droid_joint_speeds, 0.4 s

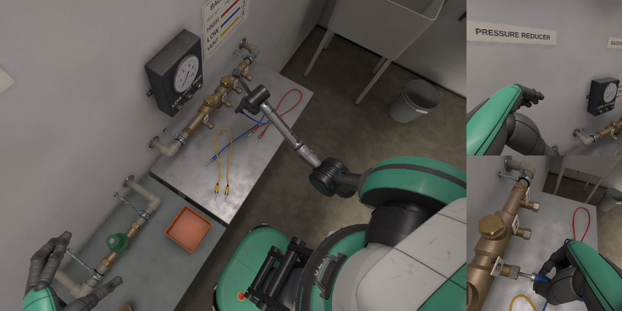R joints 18 13 9 90 -9 -92 95, 515 -405 136, 40 24 -89, -15 -94 -32, 2, tips 17 34 125, 16 58 126, 6 45 63, -10 43 56, -22 42 51. L joints 14 54 13 121 89 -59 26, 458 224 488, 21 -73 -65, -91 9 -40, 96, tips 15 12 123, 21 -106 124, 4 -106 125, -13 -107 122, -28 -104 102. Torso joints 408. Base. Camera 273 119 990, 17 -37 -91, -83 -55 7

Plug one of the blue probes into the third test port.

[0.02, 0.00, 0.00, -0.03, 0.00, 0.01, 0.00, 1.00, 0.000, 0.000, 0.000, 0.000, 0.000, 0.000, 0.000, 0.000, 0.000, 0.000, 0.000, 0.000, 0.000, 0.000, 0.000, 0.00, 0.00, 0.00, 0.00, 0.00, 0.00, 0.00, 0.00, 0.000, 0.000, 0.000, 0.000, 0.000, 0.000, 0.000, 0.000, 0.000, 0.000, 0.000, 0.000, 0.000, 0.000, 0.000, 0.000, 0.000, 0.000, 0.000]
